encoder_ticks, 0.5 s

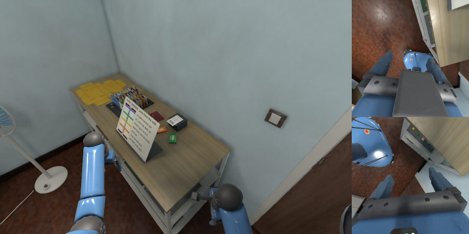R joints -4 -20 140 0 -108 103, 330 -199 237, 21 2 -98, 97 -16 20, 94. L joints 4 27 82 0 -109 -4, 586 249 220, 0 0 -100, 0 -100 0, 94. Torso joints 816. Base. Head -9 41. Camera 111 -16 950, 74 -12 -66, -16 -99 0
2000,1823,3643,2048,815,3225,94,2093,2352,2987,2048,806,2003,94,816,0,0,2048,1945,2520

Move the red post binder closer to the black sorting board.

1998,1824,3642,2047,814,3227,94,2094,2353,2984,2048,807,2002,94,816,19,41,2023,1945,2520
